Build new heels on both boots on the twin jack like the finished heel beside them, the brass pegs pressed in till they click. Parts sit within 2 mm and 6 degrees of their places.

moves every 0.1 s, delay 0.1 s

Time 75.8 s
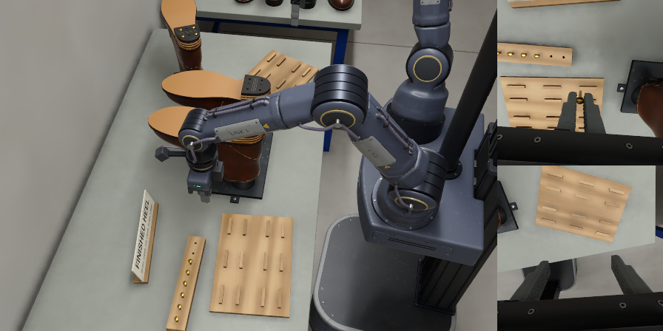C551 R537726575500600499527501596082e610648554 L478749438500600500516500599009e546654416

L523451538
L524452540
L526456543
L529471548
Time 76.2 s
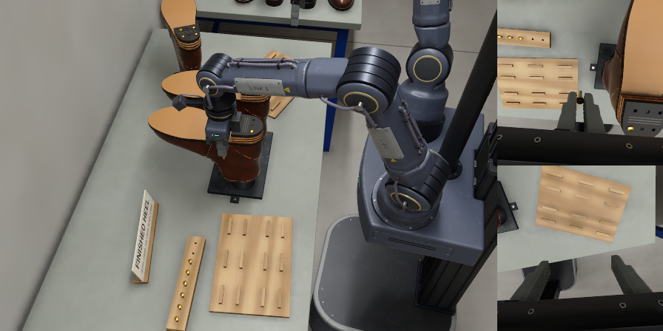C551 R537726575500600499527501596082e610648554 L489728456500600500516500599009e555648418

L531486551
L527501543
L520509532
L513511521
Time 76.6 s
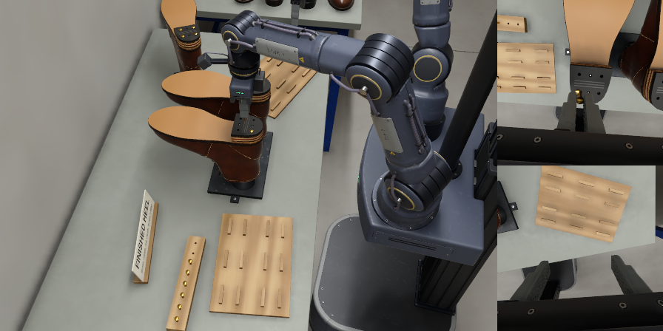C551 R537726575500600499527501596082e610648554 L501724475500600500516500599009e557647425

L508509511
L504505504
L501501500
hold
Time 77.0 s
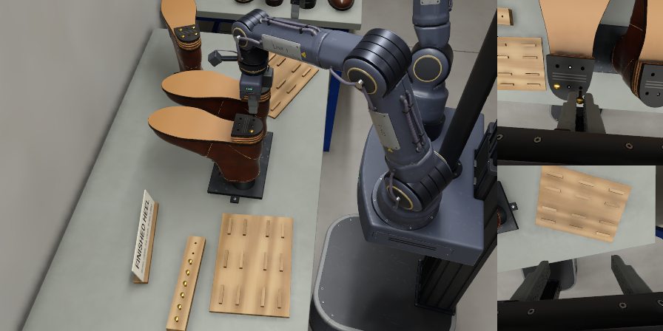C551 R537726575500600499527501596082e610648554 L504727480500600500516500599009e557647426

hold
L501503499
L500507499
L500509499
L501508499
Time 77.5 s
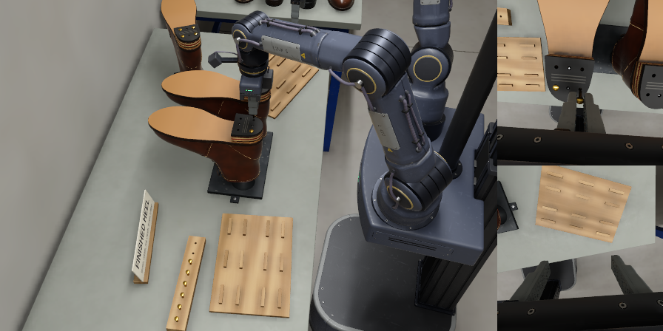C551 R537726575500600499527501596082e610648554 L504729480500600500516500599009e556648427

L501505499
hold
hold
hold
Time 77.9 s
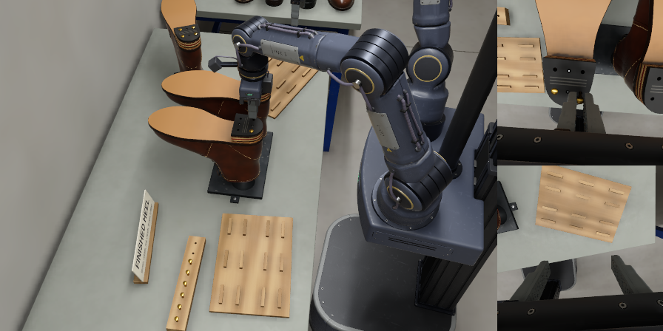C551 R537726575500600499527501596082e610648554 L504731480500600500516500599009e556648427

L501504500
L501508499500500501511
L501507499
hold
hold
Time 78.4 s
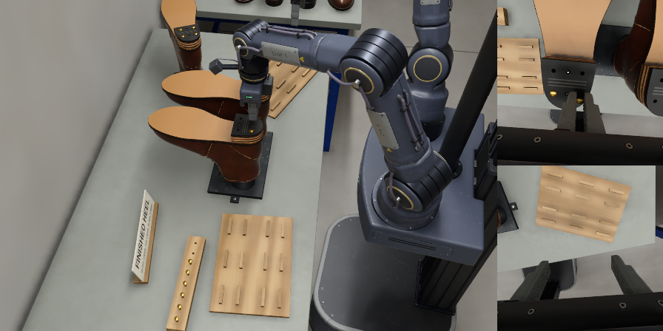C551 R537726575500600499527501596082e610648554 L504734480500600500516500599013e556648427

hold
hold
L501498499
L501494499
L500491497
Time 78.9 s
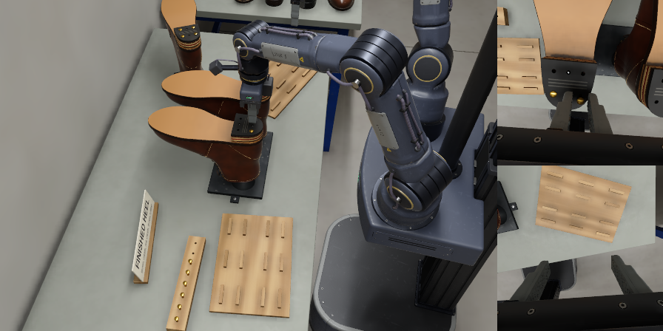C551 R537726575500600499527501596082e610648554 L504733480500600500516500599020e556648427

L500493492
L499499488
L500510491
L500519496
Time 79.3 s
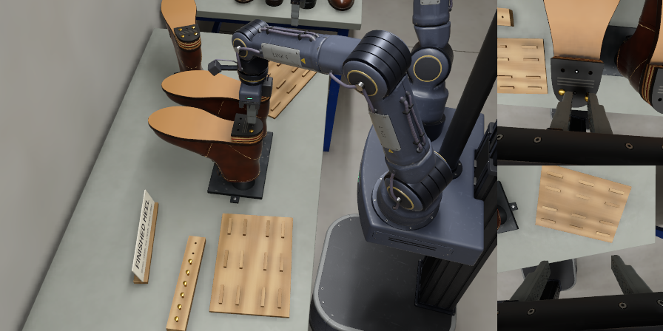C551 R537726575500600499527501596082e610648554 L503733477499600500516500599020e557648425

L501519498
L501513498
L500501497
L498491494
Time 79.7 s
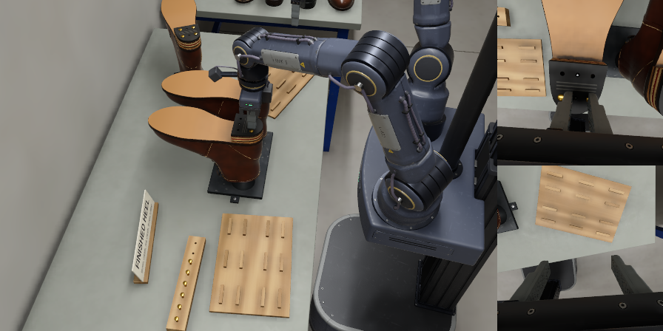C551 R537727575500600499527501596082e610648554 L503736477500600501516499599021e556648425

L493484484
L487482473
L480490460
L474500451
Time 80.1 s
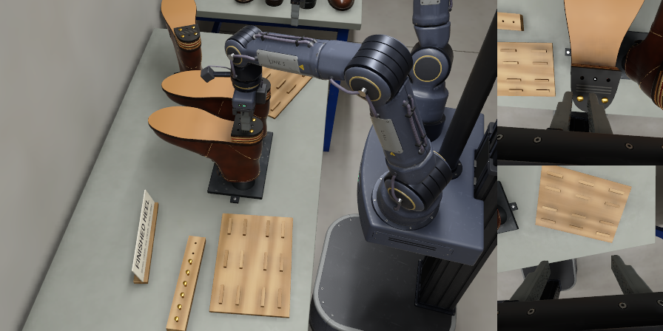C551 R537726575500600499527501596082e610648554 L497730466500600500516500599020e557648420

L474516452
L475530454
L478539458
L479542461
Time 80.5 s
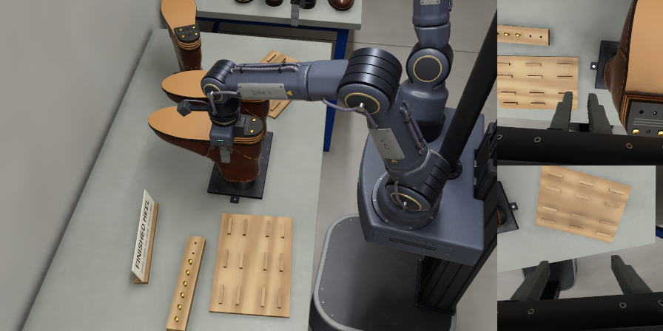C551 R537726575500600499527501596082e610648554 L485741447500600500516500599020e551651416

L479542460
L479541459
L479538459
L477538458
